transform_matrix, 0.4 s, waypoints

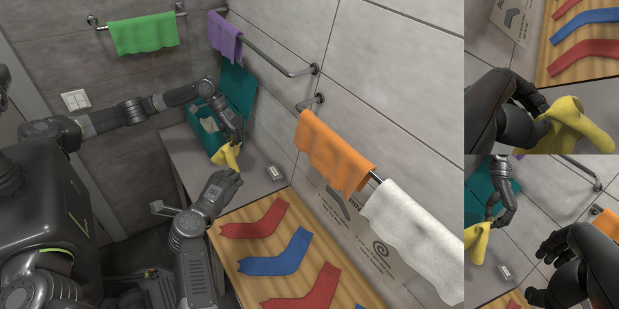R 426 -70 1145, 45 36 -82, 65 50 57, 41, tips 14 19 125, 21 75 126, 4 75 126, -12 76 121, -28 78 109. L 561 172 1059, 0 1 -100, -48 88 0, 4, tips 13 -39 123, 20 -59 125, 4 -58 125, -13 -53 122, -27 -55 109. Base. Camera 250 -476 1755, 30 61 -73, 90 -44 0
right matrix: -0.617 0.645 0.451 0.426 0.787 0.504 0.355 -0.070 0.002 0.574 -0.819 1.145; gripper: 0.041; thumb: 0.014 0.019 0.125; index: 0.021 0.075 0.126; middle: 0.004 0.075 0.126; ring: -0.012 0.076 0.121; little: -0.028 0.078 0.109
left matrix: -0.879 -0.477 0.001 0.561 -0.477 0.879 0.006 0.172 -0.003 0.005 -1.000 1.059; gripper: 0.004; thumb: 0.013 -0.039 0.123; index: 0.020 -0.059 0.125; middle: 0.004 -0.058 0.125; ring: -0.013 -0.053 0.122; little: -0.027 -0.055 0.109
base: 0.000 0.000 0.000

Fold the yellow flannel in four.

right matrix: -0.617 0.645 0.450 0.426 0.787 0.504 0.356 -0.070 0.002 0.574 -0.819 1.145; thumb: 0.015 0.019 0.125; ring: -0.012 0.075 0.121; little: -0.028 0.077 0.109
left matrix: -0.866 -0.500 -0.001 0.561 -0.500 0.866 0.005 0.173 -0.002 0.005 -1.000 1.062; gripper: 0.000; thumb: 0.017 -0.054 0.117; index: 0.020 -0.048 0.121; middle: 0.004 -0.053 0.123; ring: -0.013 -0.054 0.122
